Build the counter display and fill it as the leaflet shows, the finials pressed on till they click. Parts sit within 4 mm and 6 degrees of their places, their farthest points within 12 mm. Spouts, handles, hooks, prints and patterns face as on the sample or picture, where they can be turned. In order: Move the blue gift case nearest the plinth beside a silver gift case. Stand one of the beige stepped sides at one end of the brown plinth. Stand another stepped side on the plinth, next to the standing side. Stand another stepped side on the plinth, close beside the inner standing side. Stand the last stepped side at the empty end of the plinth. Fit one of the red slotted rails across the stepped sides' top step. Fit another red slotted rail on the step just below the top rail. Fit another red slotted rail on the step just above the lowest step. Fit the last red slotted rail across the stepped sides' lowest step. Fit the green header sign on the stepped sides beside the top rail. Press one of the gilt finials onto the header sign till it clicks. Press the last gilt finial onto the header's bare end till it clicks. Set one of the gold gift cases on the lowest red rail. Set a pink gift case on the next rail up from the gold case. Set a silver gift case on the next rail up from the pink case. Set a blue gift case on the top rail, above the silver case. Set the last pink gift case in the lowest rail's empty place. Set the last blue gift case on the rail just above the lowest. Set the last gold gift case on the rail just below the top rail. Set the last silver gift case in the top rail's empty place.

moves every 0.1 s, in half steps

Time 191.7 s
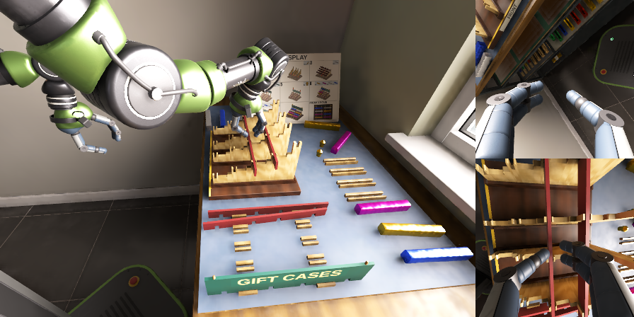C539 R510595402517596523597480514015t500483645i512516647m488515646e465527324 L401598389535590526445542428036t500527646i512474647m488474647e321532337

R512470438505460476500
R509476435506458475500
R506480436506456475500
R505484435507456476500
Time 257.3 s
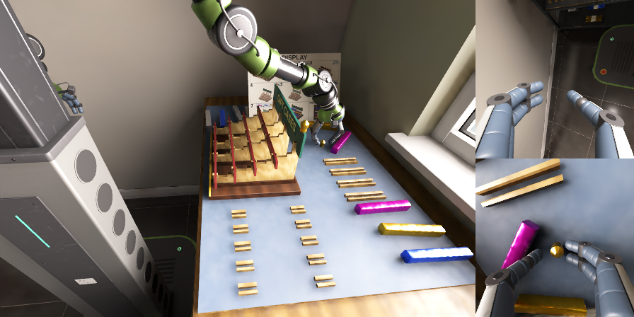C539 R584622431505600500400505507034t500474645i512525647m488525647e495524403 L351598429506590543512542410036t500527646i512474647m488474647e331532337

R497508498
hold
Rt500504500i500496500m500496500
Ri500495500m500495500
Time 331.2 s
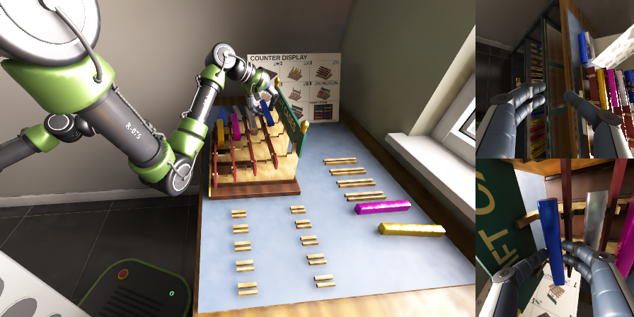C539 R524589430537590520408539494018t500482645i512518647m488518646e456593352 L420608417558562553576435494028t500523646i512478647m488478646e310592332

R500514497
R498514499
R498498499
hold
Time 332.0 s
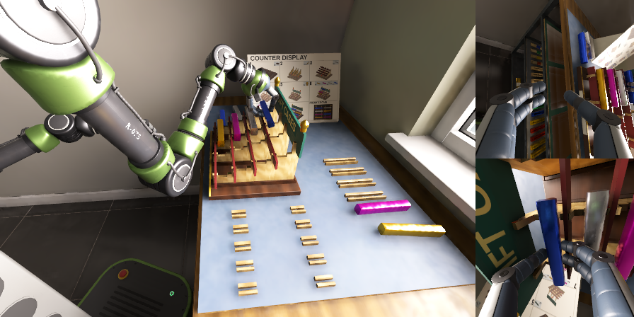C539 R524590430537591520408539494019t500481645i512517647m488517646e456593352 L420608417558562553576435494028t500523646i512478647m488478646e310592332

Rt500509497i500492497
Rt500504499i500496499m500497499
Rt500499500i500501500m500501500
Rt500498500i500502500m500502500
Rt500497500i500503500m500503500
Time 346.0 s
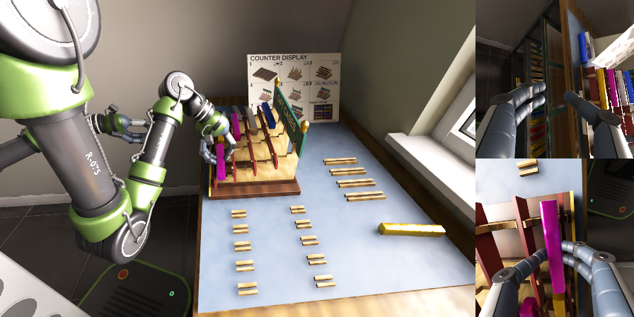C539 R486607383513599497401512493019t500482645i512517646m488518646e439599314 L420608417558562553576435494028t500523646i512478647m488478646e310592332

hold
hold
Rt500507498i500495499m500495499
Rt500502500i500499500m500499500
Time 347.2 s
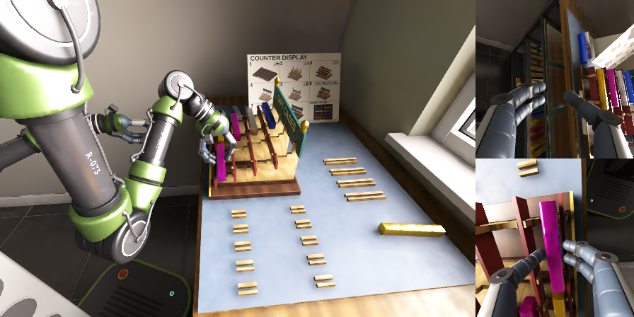C539 R486606383513599497401512493026t500478646i512521647m488521646e439599314 L420608417558562553576435494028t500523646i512478647m488478646e310592332

R497472505
R495458521
R495450545501498498500
R495450580503496500500m500501500
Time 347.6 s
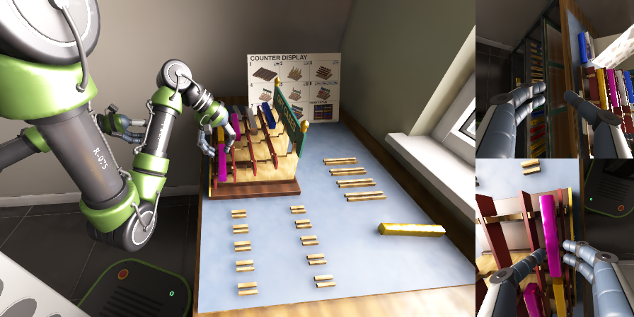C539 R485600388513599497401513493026t500478646i512521647m488520646e441599320 L420608417558562553576435494028t500523646i512478647m488478646e310592332

R494454609503494500500
R494462629503492500500t500499499
R493468637503494502500t500495499i500505499m500505500
R492474642503494502500t500495500
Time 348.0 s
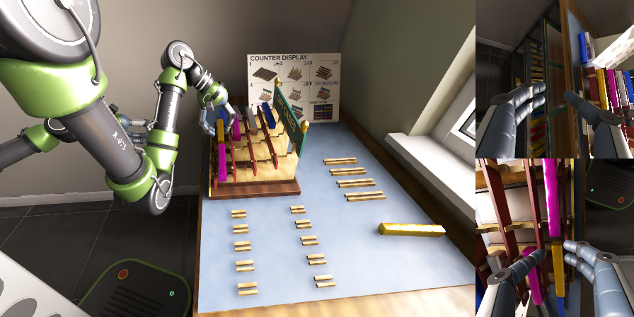C539 R484595405513599499401513490029t500476645i512522647m488522646e446597340 L420608417558562553576435494028t500523646i512478647m488478646e310592332

R488478644505496503500i500504500
R488484644504496505500
R487492643504498505500
R488500644503498507500
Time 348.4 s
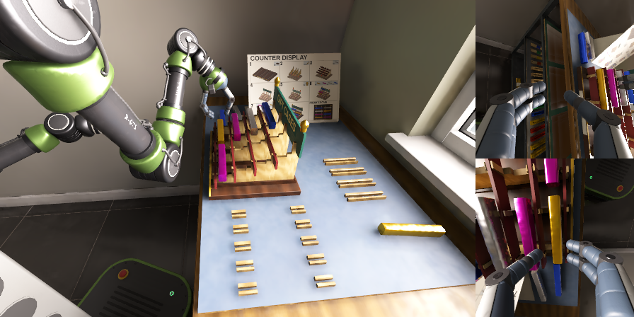C539 R482592432510599500401510488036t500473646i512526647m488526646e448591360 L420608417558562553576435494028t500523646i512478647m488478646e310592332

R491510643503500507500
R494520643501502508500
R497532638503502510500
R503544634502502511500
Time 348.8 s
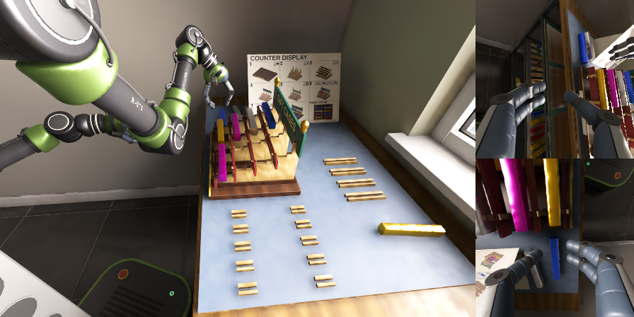C539 R481596455506600500401505488036t500473646i512526647m488526646e449582376 L420608417558562553576435494028t500523646i512478647m488478646e310592332

R507556625502502511500
R509562605501502508500
R509562580503502507500
R505554548
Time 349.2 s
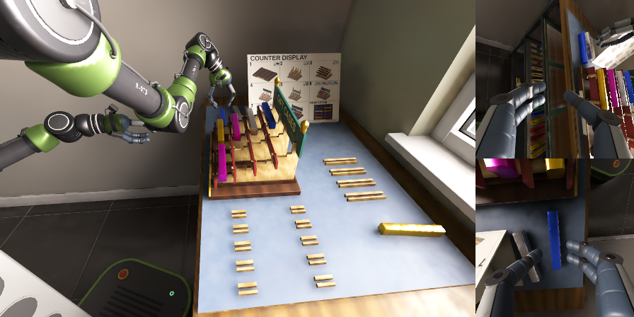C539 R481604471501600499401501489036t500473646i512526647m488526646e451572387 L420608417558562553576435494028t500523646i512478647m488478646e310592331

R504542522
R501526506
hold
hold
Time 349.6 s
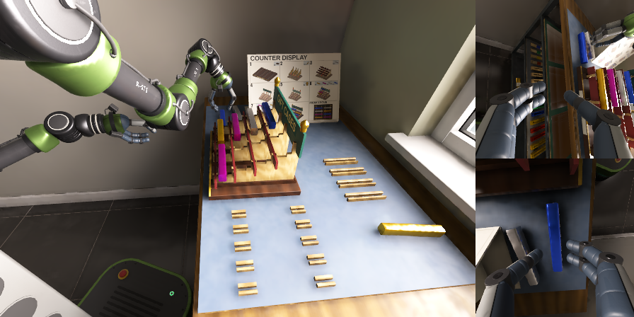C539 R482610474500600500401500490036t500473646i512526647m488526646e452571389 L420608417558562553576435494028t500523646i512478647m488478646e310592331

hold
hold
R500506497
R500514497
R498528499500502500500
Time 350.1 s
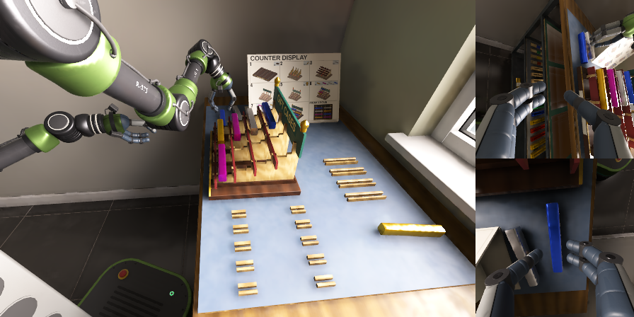C539 R482611474500600500401500490036t500473646i512526647m488526646e452571388 L420608417558562553576435494028t500523646i512478647m488478646e310592331

R498540499
R498544499
R500544497
R500536497
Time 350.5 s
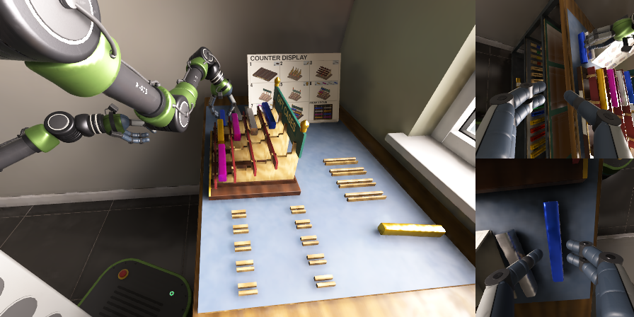C539 R482618475500600500400500490036t500473646i512526647m488526646e451572388 L420608417558562553576435494028t500523646i512478647m488478646e310592331

R500528497
R501516498
R500508500500500500500
hold
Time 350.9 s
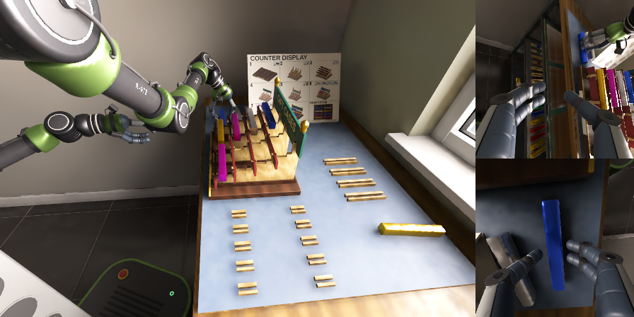C539 R482621475500600500400500490036t500473646i512526647m488526646e451572387 L420608417558562553576435494028t500523646i512478647m488478646e310592331

Rt500505500i500495500m500496500
hold
Rt500505500i500495500m500496500
Rt500505500i500495500m500496500
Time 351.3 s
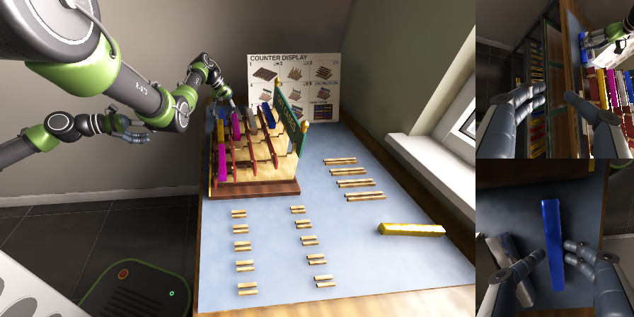C539 R482622475500600500400500490028t500477646i512522647m488523646e451572388 L420608417558562553576435494028t500523646i512478647m488478646e310592331

Rt500505500i500495500m500496500
Rt500505500i500495500m500496500
Rt500501500i500499500m500496500
R500498497t500503499i500498499m500499500
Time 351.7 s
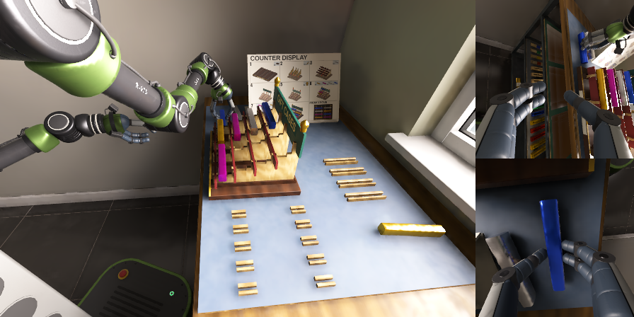C539 R482622475500600500400500490021t500480646i512519647m488519647e451572388 L420608417558562553576435494028t500523646i512478647m488478646e310592331

Rt500507497i500494498m500496499
Rt500511496i500491497m500494498
R500496497t500511496i500490497m500492497
R500486497
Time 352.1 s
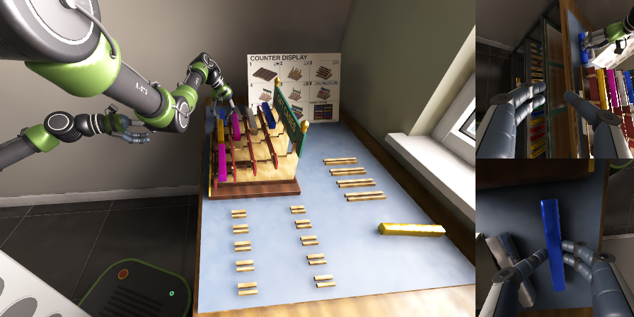C539 R482622475500600500400500490019t500483645i512518647m488519647e451572387 L420608417558562553576435494028t500523646i512478647m488478646e310592331

R500472497m500492497
R499448492
R499424484500500497500
R498398469498500496500
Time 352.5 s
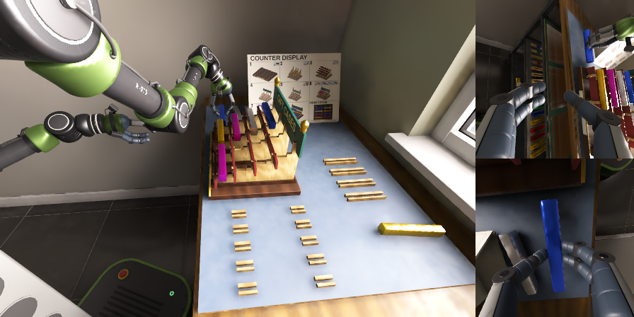C539 R482613473501600500400501490018t500482645i512518647m488518646e451572387 L420608417558562553576435494028t500523646i512478647m488478646e310592331

R499382453499500494500
R501382430500500493500
R504392407500498493500
R509416384501498491500
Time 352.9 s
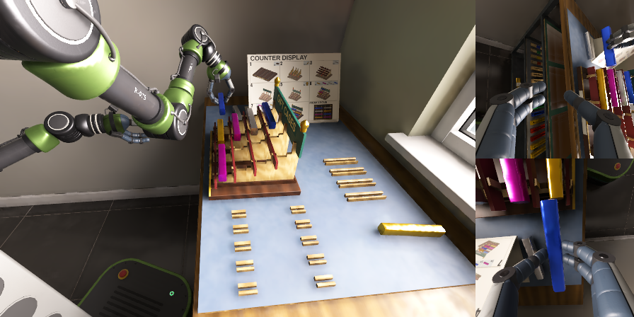C539 R482595462505600501401505490018t500482645i512518647m488518646e451576384 L420608417558562553576435494028t500523646i512478647m488478646e310592331

R515436368503498492500
R519456359505498493500
R521470353503500495500
R522480351503500495500
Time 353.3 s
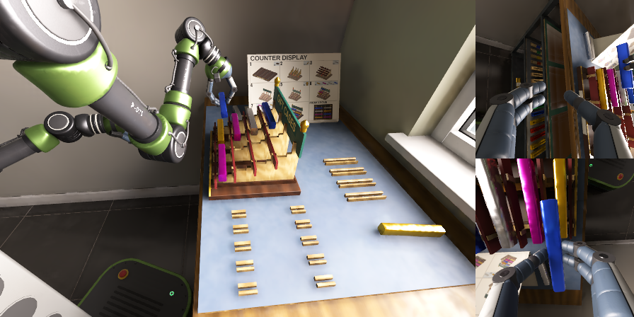C539 R485587440508600504401509489018t500482645i512518647m488518646e451585371 L420608417558562553576435494028t500523646i512478647m488478646e310592331

R525488351502500494500
R527494352
R530498352499500494500
R531504353
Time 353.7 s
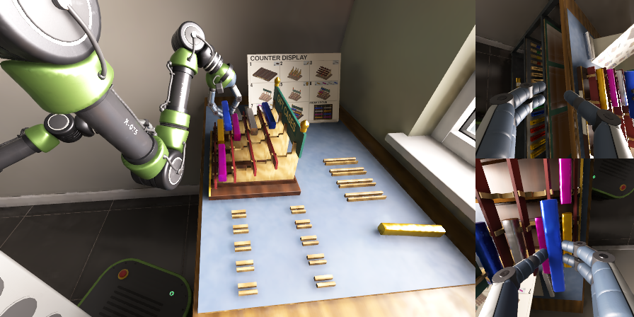C539 R490586417511599505401512489018t500482645i512518647m488518646e450593355 L420608417558562553576435494028t500523646i512478647m488478646e310592331

R534510352498502496500
R538516357495502497500
R540522364495504497500
R535530385494504498500
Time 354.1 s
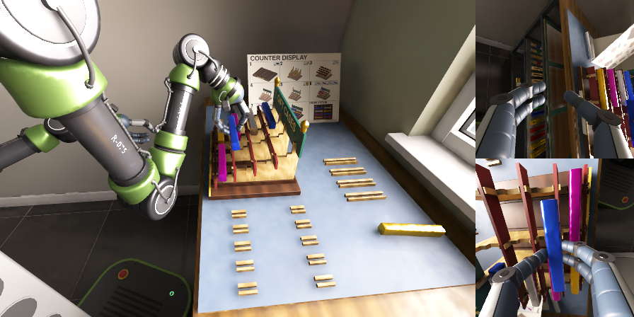C539 R497589394513599504401513490018t500482645i512518647m488518646e448598338 L420608417558562553576435494028t500523646i512478647m488478646e310592332

R529536408
R519538440496502499500
R510534468497500498500
R504524488
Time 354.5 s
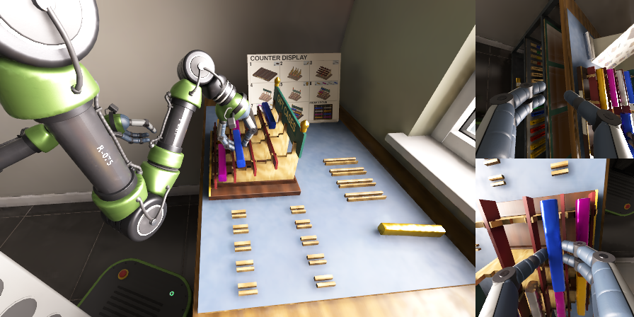C539 R500594385513599502401513491018t500482645i512518647m488518646e444599327 L420608417558562553576435494028t500523646i512478647m488478646e310592332

R501514496
R500504497
hold
hold
hold
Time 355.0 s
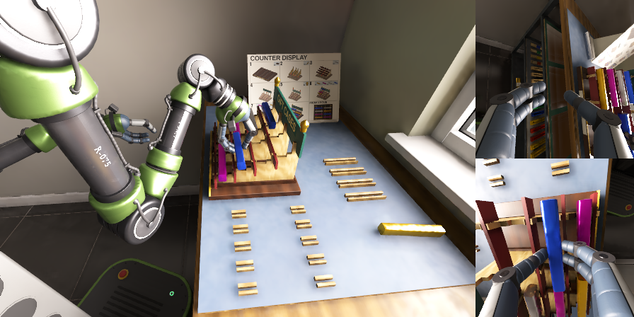C539 R500596385514599501401514491018t500482645i512518647m488518646e443599325 L420608417558562553576435494028t500523646i512478647m488478646e310592332

R500502500496504499500
R499506502492506497500
R499510502
R499512502496504499500
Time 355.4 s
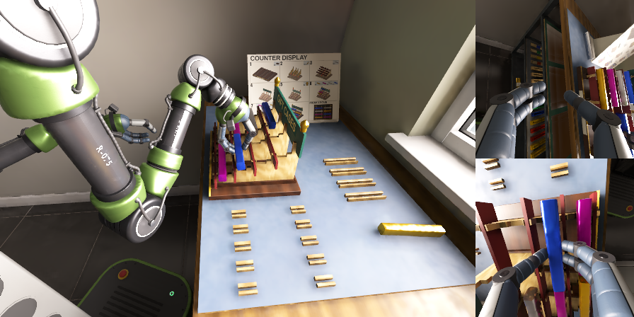C539 R500597385515599497401515493018t500482645i512518647m488518646e444599326 L420608417558562553576435494028t500523646i512478647m488478646e310592332

R498512499
R498514499
R500514497
R498514499
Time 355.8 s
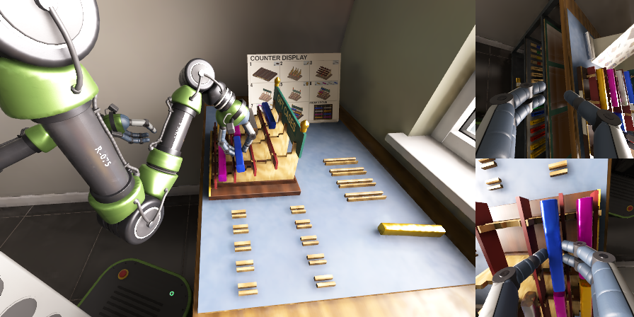C539 R500600385514599497401514493018t500482645i512518647m488518646e443599325 L420608417558562553576435494028t500523646i512478647m488478646e310592332

R500514497
R498512499
hold
R498496499
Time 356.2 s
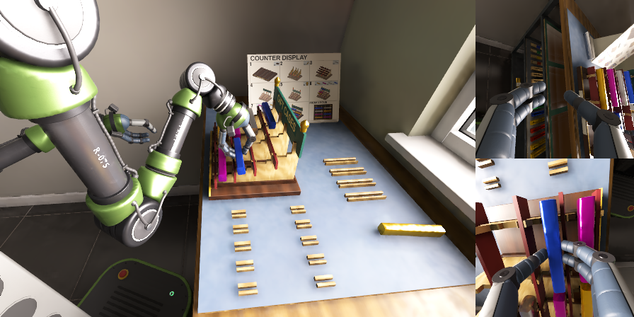C539 R500602385514599497401514493018t500482645i512517647m488518646e442599324 L420608417558562553576435494028t500523646i512478647m488478646e310592332

hold
hold
hold
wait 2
Rt500505498i500495498m500496498
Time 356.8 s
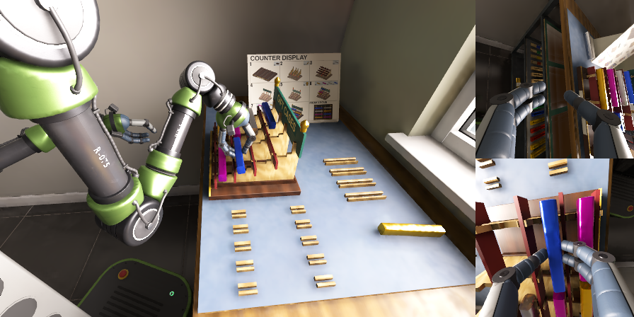C539 R500601385514599497401514493018t500482645i512517647m488518646e443599324 L420608417558562553576435494028t500523646i512478647m488478646e310592332

Rt500501500i500499500m500499500
Rt500499500i500501500m500501500
Rt500498500i500503500m500503500
Rt500497500i500503500m500503500
